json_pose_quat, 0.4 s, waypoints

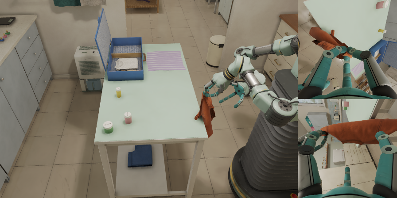R 464 -70 951, 90 41 -17, -34 39 -85, 142, tips 0 -82 146, 71 41 146, -71 41 147. L 607 -8 1044, 51 -18 -84, 85 22 47, 2, tips 0 6 148, 8 -5 148, -8 -7 148. Base. Camera 944 952 1855, -2 -75 -66, -100 4 -1
{"right": {"position": [0.464, -0.070, 0.951], "rotation": [0.611, -0.515, 0.568, -0.197], "gripper": 0.142, "thumb": [0.000, -0.082, 0.146], "index": [0.071, 0.041, 0.146], "middle": [-0.071, 0.041, 0.147]}, "left": {"position": [0.607, -0.008, 1.044], "rotation": [0.265, 0.616, 0.735, 0.099], "gripper": 0.002, "thumb": [0.000, 0.006, 0.148], "index": [0.008, -0.005, 0.148], "middle": [-0.008, -0.007, 0.148]}, "base": [0.000, 0.000, 0.000]}

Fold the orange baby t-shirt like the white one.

{"right": {"index": [0.072, 0.041, 0.146], "middle": [-0.072, 0.042, 0.146]}, "left": {"position": [0.606, -0.008, 1.044], "gripper": 0.048, "thumb": [0.000, -0.027, 0.123], "index": [-0.030, 0.017, 0.111], "middle": [0.030, 0.017, 0.110]}}
